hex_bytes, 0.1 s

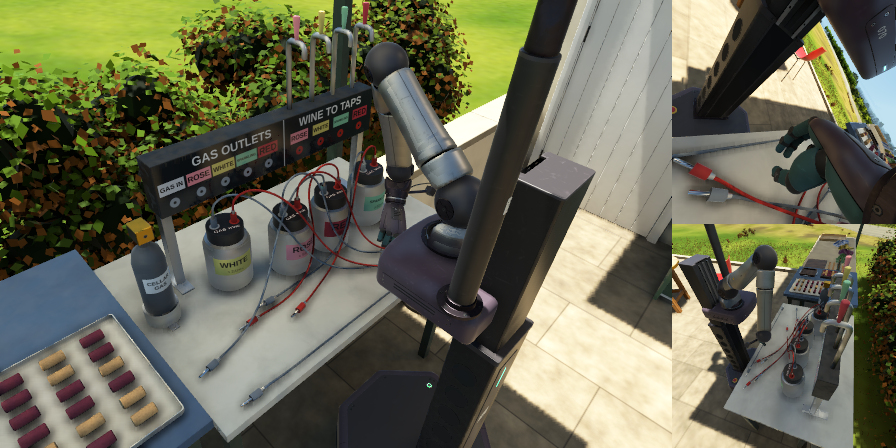R 204 873 992, -17 98 -4, 5 -3 -100, 20, tips 15 30 124, 23 65 126, 6 64 125, -10 40 66, -21 39 59. Base. Camera 993, 3 62 78, 100 -5 0

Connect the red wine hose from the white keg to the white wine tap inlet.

8C57838A28288A67F5CBD800800800800800800800800800800800800800800800800800800
